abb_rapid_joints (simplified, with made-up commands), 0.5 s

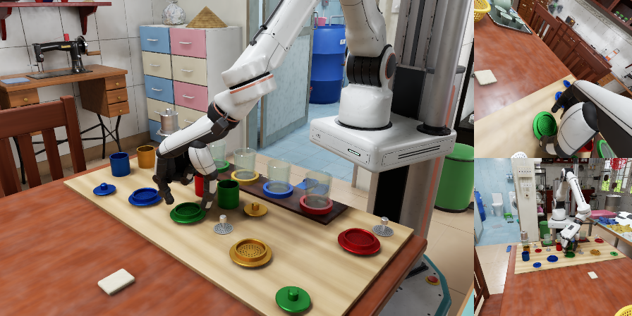R joints -24 34 96 -64 56 88, 690 150 801, -1 0 -100, 70 -71 0, 40, tips 21 24 177, 21 109 178, 9 62 105, -14 57 94, -30 56 85. Torso joints 434. Camera 902 832 1189, -41 -83 -38, -90 44 -1
MoveAbsJ [-23.7,33.8,96.0,-64.3,55.7,88.1], v10, fine, tool0;
g_MoveTo 40.1;
Set_thumb [21.4,23.7,176.5];
Set_index [21.5,108.7,178.1];
Set_middle [9.1,61.6,105.0];
Set_ring [-14.0,56.9,93.6];
Set_little [-30.0,55.7,85.1];
Set_torso [434.1];

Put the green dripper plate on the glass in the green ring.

MoveAbsJ [-23.8,35.1,96.3,-65.1,54.5,90.2], v30, fine, tool0;
g_MoveTo 18.4;
Set_thumb [22.4,35.7,175.7];
Set_index [22.4,98.0,177.2];
Set_middle [9.2,61.5,101.0];
Set_ring [-14.0,56.9,89.6];
Set_little [-30.0,55.7,81.1];
